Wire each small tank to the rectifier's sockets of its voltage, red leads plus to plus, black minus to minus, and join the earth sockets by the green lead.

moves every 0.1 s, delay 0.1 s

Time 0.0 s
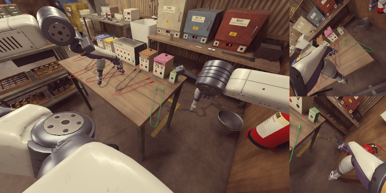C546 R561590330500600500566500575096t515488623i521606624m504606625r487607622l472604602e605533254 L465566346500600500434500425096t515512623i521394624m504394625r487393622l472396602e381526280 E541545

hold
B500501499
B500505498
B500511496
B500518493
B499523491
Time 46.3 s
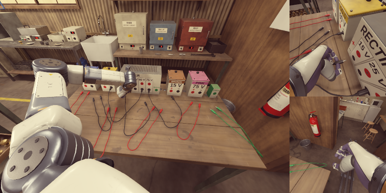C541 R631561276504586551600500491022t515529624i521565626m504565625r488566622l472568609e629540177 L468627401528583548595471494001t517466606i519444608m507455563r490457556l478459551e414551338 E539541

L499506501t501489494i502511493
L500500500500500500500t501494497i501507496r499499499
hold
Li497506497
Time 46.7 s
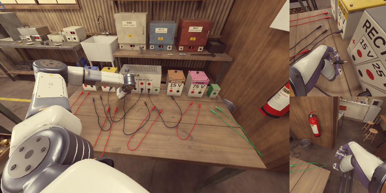C541 R631561276504586551600500491022t515529624i521565626m504565625r488566622l472568609e629539177 L468628401529583548595470494001t516466606i520444608m507455563r490457555l478458551e413551338 E539541

Li500507496
hold
hold
L500500507497498501500
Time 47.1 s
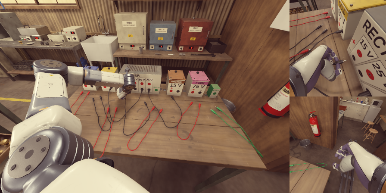C541 R631561276504586551600500491022t515529624i521565626m504565625r488566622l472568609e629539177 L468628401529583548595470494001t517466606i519444608m507455563r490457555l478458551e413551338 E539541

L501500514493496501500
L502499518491495501500
L502500516491495501500
L502499512495496500500
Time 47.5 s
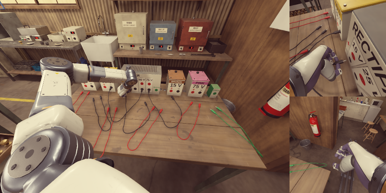C541 R631561276504586551600500491022t515529624i521565626m504565625r488566622l472568609e629539177 L468628407525588541596471503001t517466606i519444608m507455563r490457555l478458551e419550342 E539541

L501499509498498500500
L500499506
L500500505
Lt502492496i502509495
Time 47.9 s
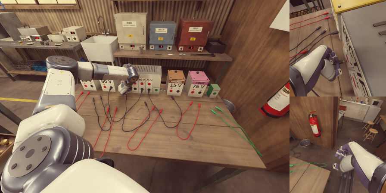C541 R631561276504586551600500491022t515529624i521565626m504565625r488566622l472568609e629540178 L468628409524589539596472505001t516466606i519444608m507455563r490457555l478458551e422550344 E539541

L501501505t502490495i502510494
Lt502489494i502512493
Lt503488493i503513492
Lt503487493i502515491
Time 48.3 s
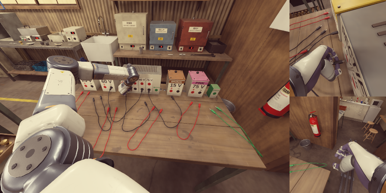C541 R631561276504586551600500491022t515529624i521565626m504565625r488566622l472568609e629540177 L468628410524589540596472505001t514465605i522443608m507455563r490457555l478458551e422550344 E539541

Lt505485492i500516490
hold
hold
hold
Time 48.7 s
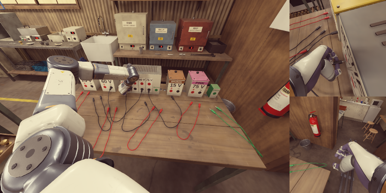C541 R631561276504586551600500491022t515529624i521565626m504565625r488566622l472568609e629540177 L468628410524589540596472505001t515465606i519444608m507455563r490457555l478458551e422550344 E539541

hold
L500500500
L500500497
L499500493
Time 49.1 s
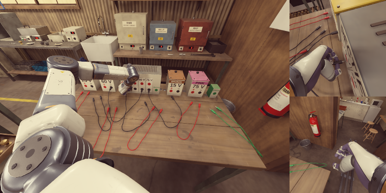C541 R631561276504586551600500491022t515529624i521565626m504565625r488566622l472568609e629539177 L468628409524589540596472505001t516465606i519444608m507455563r490457555l478458551e422550343 E539541

L499500490t503487493i502514492
L499500488t502491496i501509495
L499500487t502493497i501508496
L498500487
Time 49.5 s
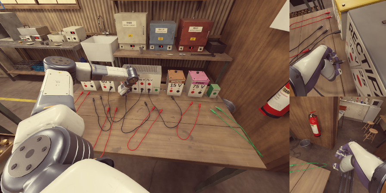C541 R631561276504586551600500491022t515529624i521565626m504565625r488566622l472568609e629539177 L468628405524589540596472505001t516465606i518444608m507455563r490457555l478458551e419550342 E539541

L498500488
L499500491
L500500496
hold
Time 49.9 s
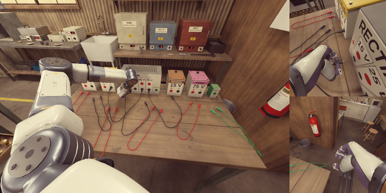C541 R631561276504586551600500491022t515529624i521565626m504565625r488566622l472568609e629539177 L468628401524588540596471505001t516466606i519444609m507455563r490457555l478458551e417550341 E539541

hold
hold
L500500509504501500500
L501500516507502499500
L501500518509502499500
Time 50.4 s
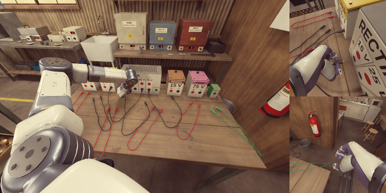C541 R631561276504586551600500491022t515529624i521565626m504565625r488566622l472568609e629539177 L468628403525587542596471503001t516466606i519444609m507455563r490457555l478458551e418551341 E539541

L501500515509502499500
L501500511507502499500
L500500508
L500500506
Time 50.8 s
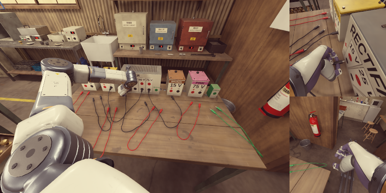C541 R631561276504586551600500491022t515529624i521565626m504565625r488566622l472568609e629539177 L468628409527582550595470498001t516466606i519444609m507455563r490457555l478458551e418551341 E539541

L501500505
L501500503
L501500503t501491496i501509495
Lt502490495i502511493
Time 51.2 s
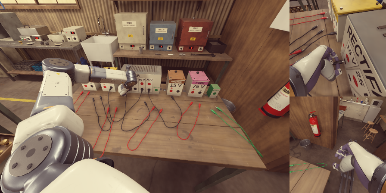C541 R631561276504586551600500491022t515529624i521565626m504565625r488566622l472568609e629539177 L468628411527582550595470498001t516465606i519444609m507455563r490457555l478458551e418551342 E539541

Lt502488494i502512492
Lt503487493i500514491
Lt504485492i498515490
Lt505486493i502514491
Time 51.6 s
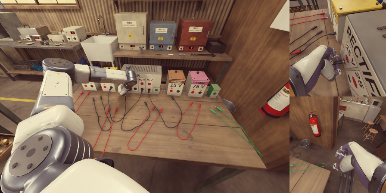C541 R631561276504586551600500491022t515529624i521565626m504565625r488566622l472568609e629539177 L468628411527582550595470498001t514465606i519444608m507455563r490457555l478458551e419551341 E539541

Lt504491496i502510494
Lt503493497i502508496
L499500499
L500500498
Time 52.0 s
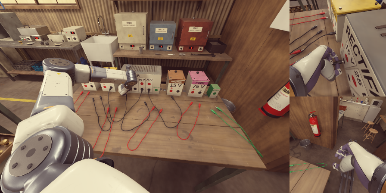C541 R631561276504586551600500491022t515529624i521565626m504565625r488566622l472568609e629539177 L468628411527582550595470498001t516465606i520443609m507455563r490457555l478458551e419551342 E539541

L500501496
L500501493
L499500489t502491496i501510494
L498499487t502493497i500509495
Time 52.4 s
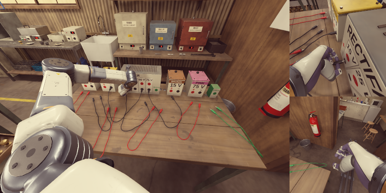C541 R631561276504586551600500491022t515529624i521565626m504565625r488566622l472568609e629539177 L468628409527582550595470497001t516465606i520443609m507455563r490457555l478458551e417551341 E539541

L498499485
L499500485
L499500487
L499500493
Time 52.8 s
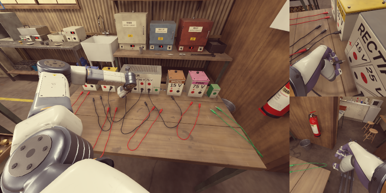C541 R631561276504586551600500491022t515529624i521565626m504565625r488566622l472568609e629539177 L468628403527582550595470497001t516465606i518443609m507455563r490457555l478458551e414552339 E539541

hold
hold
hold
hold
L501500506504503500500
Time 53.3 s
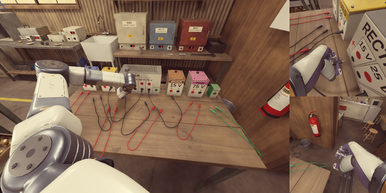C541 R631561276504586551600500491022t515529624i521565626m504565625r488566622l472568609e629539177 L468628402527582550595470498001t516465606i518443609m507455563r490457555l478458551e414552339 E539541

L501499513507506500500
L501500516506505500500
L501500515
L501500512
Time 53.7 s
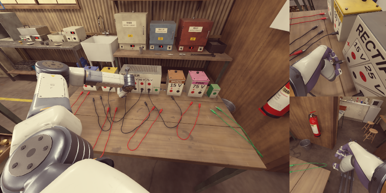C541 R631561276504586551600500491022t515529624i521565626m504565625r488566622l472568609e629539177 L468627408530578554595470490001t516465606i518443609m507455563r490457555l478458551e415552339 E539541

L501499509
L500499506
L500500504
L501500503
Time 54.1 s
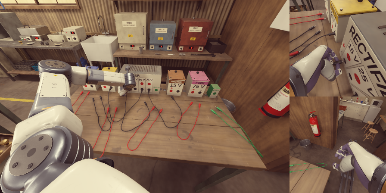C541 R631561276504586551600500491022t515529624i521565626m504565625r488566622l472568609e629539177 L468627411530578554595470490001t516465606i518443609m507455563r490457555l478458551e416552340 E539541

L501500503
Lt501491496i502510493
Lt502490495i503512492
Lt502488495i503513492
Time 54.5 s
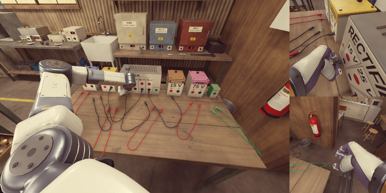C541 R631561276504586551600500491022t515529624i521565626m504565625r488566622l472568609e629539177 L468627411530578554595470490001t516465606i518443609m507455563r490457555l478458551e416552340 E539541

Lt502487494i503515491
Lt503485493i504516490
L501500502t504479487i505522483r500500501
L502500505t505476484i506524480
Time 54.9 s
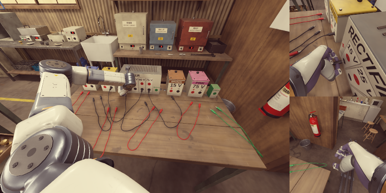C541 R631561276504586551600500491022t515529624i521565626m504565625r488566622l472568609e629539177 L468627411530578554595470490001t515465606i518443609m507455563r490457556l478458551e416552340 E539541

L503499507t505475484i506525479
L504498510
L504498510
L504498511
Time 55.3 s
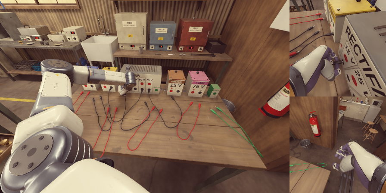C541 R631561276504586551600500491022t515529624i521565626m504565625r488566622l472568609e629540177 L469628413530579554595470491000t513464605i518443609m507455563r490457556l478458551e418552341 E539541

L505498512t508476484i506525480r500500499
L505498514
L504498512
L504498512501501499500
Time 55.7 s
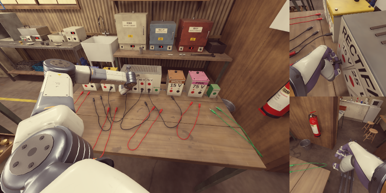C541 R631561276504586551600500491022t515529624i521565626m504565625r488566622l472568609e629540178 L469628415529579554595470491000t513464605i518443609m507455563r490457556l478459551e419552343 E539541

L504498513
hold
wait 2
L502499504
L500500498t506481489i505521486
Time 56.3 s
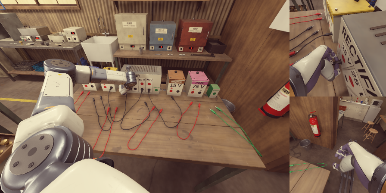C541 R631561276504586551600500491022t515529624i521565626m504565625r488566622l472568609e629540178 L469628415530579554595470491000t513464605i518443609m507455563r490457556l478459551e419552343 E539541

L500501496t502493497i502508496
L500500496t499501500i500499500
Lt498503500i499497500
L500500497t499505499i499495499e501496500
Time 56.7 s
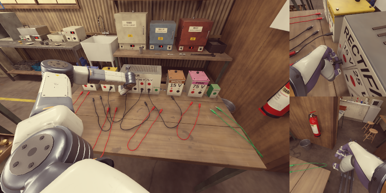C541 R631561276504586551600500491022t515529624i521565626m504565625r488566622l472568609e629540177 L469627413531578554595470490002t514465606i519442610m507455563r490457556l478459551e417552341 E539541

L497495493500500501500t501509500i499491498m500501505r500502504l500501504e495496497
L494487488500500502500t503507501i499493499m500501506r500501504l500501503
L488483473499499504500t504502501i500497500m500500506r500502507l501502505
L484484460499498506500m500500506r500500504l501500503
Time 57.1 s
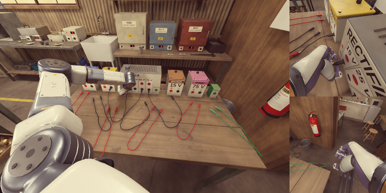C541 R631561276504586551600500491022t515529624i521565626m504565625r488566622l472568609e629540177 L467625409529579554595471490014t515474606i517433608m507456568r490458559l478460554e413551338 E539541

L482493449498497508500i500501500m500501505r500500503l500500503
L483503445498497510500t501499500r500500502l500500503
L484512444498497511500m500500502r500500502l500500502
L484517443497497512500
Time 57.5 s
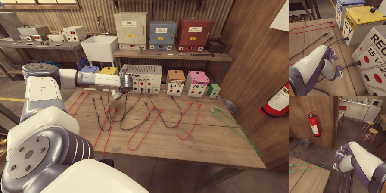C541 R631561276504586551600500491022t515529624i521565626m504565625r488566622l472568609e629540177 L460623390518583553598482494012t517472606i517434608m507457573r490459564l478460558e406554333 E539541

L484518445497497511500r500500501l501500501
L486516449498497510500r500501501
L488513460498497508500
L493509473498498506500r500501501l500501501
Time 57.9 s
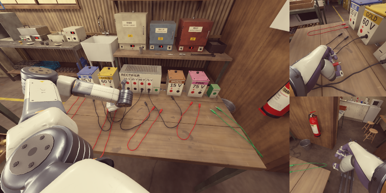C541 R631561276504586551600500491022t515529624i521565626m504565625r488566622l472568609e629540177 L453629369504586552600496498011t518472606i517434608m507456574r490459565l479460559e405556332 E539541

L496505487
hold
hold
L500500500
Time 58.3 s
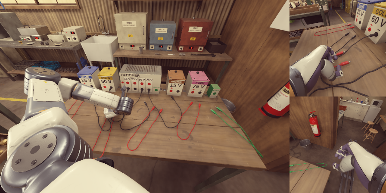C541 R631561276504586551600500491022t515529624i521565626m504565625r488566622l472568609e629540177 L452631364500586550600500500012t518472606i517434608m507456574r490460566l478461560e406556333 E539541

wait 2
L500502506
L500505511501501500500
L500510514
L500513512
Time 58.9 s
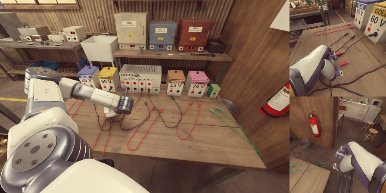C541 R631561276504586551600500491022t515529624i521565626m504565625r488566622l472568609e629540177 L452632366500586551600500499012t518472606i517434608m507456574r490460566l478461560e406556333 E539541

L500514508
L500512504t500495500i501505500
L500508501
L500504500i501505500
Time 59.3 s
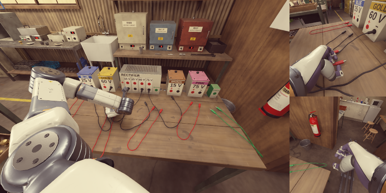C541 R631561276504586551600500491022t515529624i521565626m504565625r488566622l472568609e629539177 L452637369500586551600500499008t518470606i518436608m507456574r490460566l478461560e409557335 E539541

L500502500i500505500
Lt500499500i500505500
Lt500498500i501505500
Lt500499499i501504498l500500499
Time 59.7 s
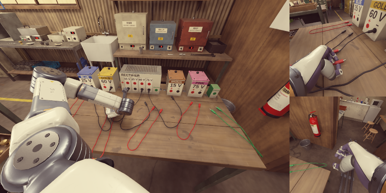C541 R631561276504586551600500491022t515529624i521565626m504565625r488566622l472568609e629540177 L452638369500586551600500499003t518467607i518442609m507456574r490460566l479461560e409557335 E539541

Lt501492496i502509495m500500497r500499498l501499498
L500501500t502486492i503514491r500500497l501500497
L500495497500501499500t502484492i503515491m500500497r500500497l501500497
L503486494500501498500m500500497r500500497l501500497
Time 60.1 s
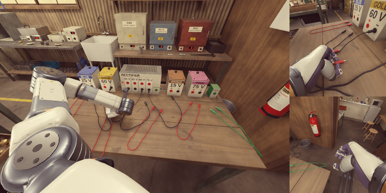C541 R631561276504586551600500491022t515529624i521565626m504565625r488566622l472568609e629540177 L452637369500586550600501499001t518466606i519444607m507456571r490460564l479461558e408557335 E539541

L512475497501500496500m500500497r500500497
L523468504500500493500t501489494i502511493m500500497r500500497l500500498
L533470517500501492500t501493497i502507496m500500497r500500497l500500498
L540477528499502492500m500500497l500500498
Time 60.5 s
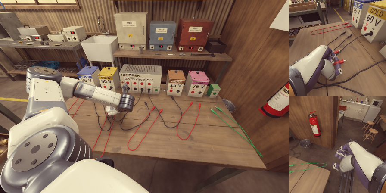C541 R631561276504586551600500491022t515529624i521565626m504565625r488566622l472568609e629540177 L458628369506586550600494498001t517466606i523444608m507456568r490460561l479461555e408555335 E539541

L543484535499502492500m500500497r500499497l500499498e529489519
L543486537500501492500i499507496m500500497l500499498e530489519
L543486536500501492500t502491495i500509495m500499498e532489518
L543487535500501492500t502489494i501510494m500499498r500499499l500499499e531492516
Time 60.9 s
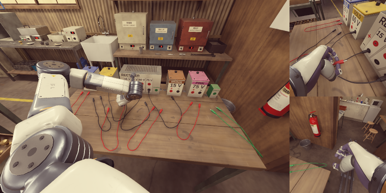C541 R631561276504586550600500491022t515529624i521565626m504565625r488566622l472568609e629540177 L475621382517585550598483496001t517466607i519444608m507456564r490459557l478460552e419551342 E539541

L540487534500502492500t502488493i502511493e528493513
L536489531500502493500t502487493i503513493r500499499l500499499e527494511
L529490525500501494500i501512493r500499499
L520494516500500496500t501490495i502510495
